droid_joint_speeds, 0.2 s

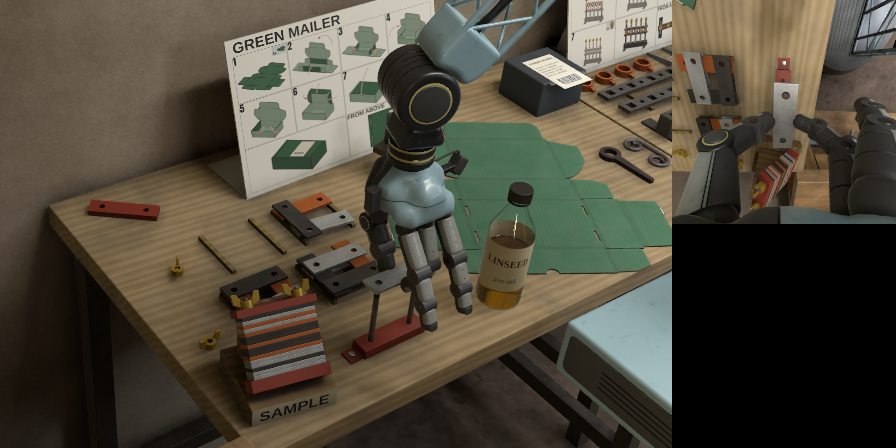R joints 9 26 57 131 -33 41 -110, 414 293 130, -3 -1 -100, -100 -2 3, 23, tips 0 -24 175, 30 99 175, 0 22 177, -30 99 175. Torso joints 512. Base. Camera -396 1070 1030, 62 -51 -60, -58 -81 8

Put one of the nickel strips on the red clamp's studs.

[-0.20, 0.15, -0.23, 0.03, -0.22, -0.15, 0.18, 0.95, 0.000, 0.000, 0.000, 0.000, 0.000, 0.000, 0.000, 0.000, 0.000, 0.000, 0.000, 0.000, -0.001, 0.000, 0.000, 0.00]
